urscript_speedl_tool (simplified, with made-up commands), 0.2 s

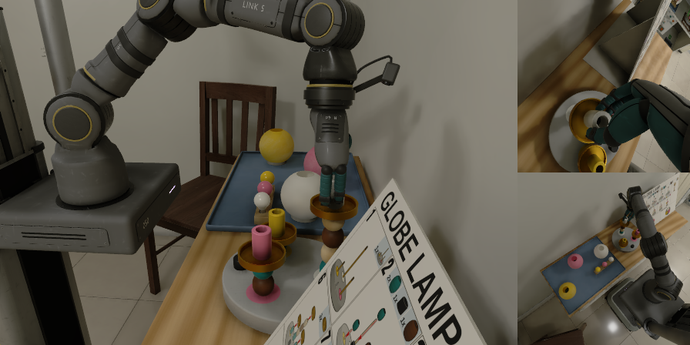R 103 225 492, 12 90 41, -22 43 -88, 25, tips 12 19 104, 18 57 105, 3 57 105. Base. Camera 410, -1 38 93, 100 3 0

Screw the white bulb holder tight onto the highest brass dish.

speedl(in_tool([-0.002, -0.002, 0.002, -0.01, 0.91, 1.85]), a=5)
rq_move(222)
set_thumb([0.000, 0.000, 0.000])
set_index([0.000, 0.000, 0.000])
set_middle([0.000, 0.000, 0.000])
set_base([0.000, 0.000, 0.00])
